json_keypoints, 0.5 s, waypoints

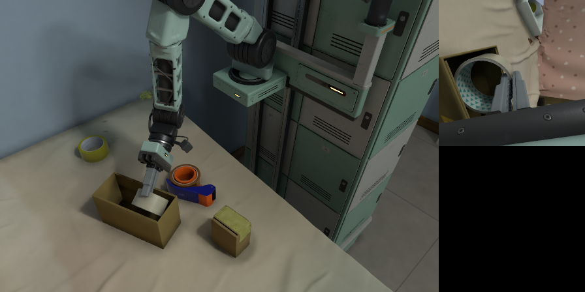R 715 16 170, 72 51 -47, 44 19 88, 5. Camera 936 568 844, -48 -56 -67, -76 65 -1
{"arm": {"points": [629.3, -45.8, 226.5, 709.9, 13.1, 158.7, 720.8, 17.9, 180.4]}}

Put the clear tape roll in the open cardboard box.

{"arm": {"points": [628.8, -45.6, 184.8, 707.2, 12.2, 112.6, 722.5, 19.0, 143.1]}}
